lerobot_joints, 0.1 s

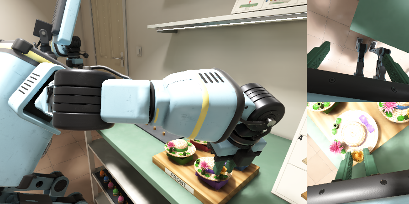R joints 80 112 -58 74 129 -84 -92, 308 -709 97, 20 28 -94, 82 -57 1, 23. L joints 145 53 -73 129 -60 106 -98, 366 215 205, 0 0 -100, 0 -100 0, 110. Torso joints 256. Base. Camera -104 -849 407, 69 65 -31, 68 -73 0
{"right_j1.pos": 80.4, "right_j2.pos": 112.1, "right_j3.pos": -57.9, "right_j4.pos": 73.8, "right_j5.pos": 128.6, "right_j6.pos": -83.6, "right_j7.pos": -91.8, "right_grip.pos": 21, "left_j1.pos": 144.8, "left_j2.pos": 52.6, "left_j3.pos": -73.4, "left_j4.pos": 128.6, "left_j5.pos": -60.5, "left_j6.pos": 106.3, "left_j7.pos": -98.1, "left_grip.pos": 100, "t1.pos": 256.3, "forward.pos": 0.0, "left.pos": 0.0, "turn_left.pos": 0.0}

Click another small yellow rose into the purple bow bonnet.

{"right_j1.pos": 80.5, "right_j2.pos": 112.0, "right_j3.pos": -58.3, "right_j4.pos": 73.9, "right_j5.pos": 128.6, "right_j6.pos": -83.3, "right_j7.pos": -92.0, "right_grip.pos": 0, "left_j1.pos": 144.8, "left_j2.pos": 52.6, "left_j3.pos": -73.4, "left_j4.pos": 128.6, "left_j5.pos": -60.5, "left_j6.pos": 106.3, "left_j7.pos": -98.1, "left_grip.pos": 100, "t1.pos": 256.3, "forward.pos": 0.0, "left.pos": 0.0, "turn_left.pos": 0.0}
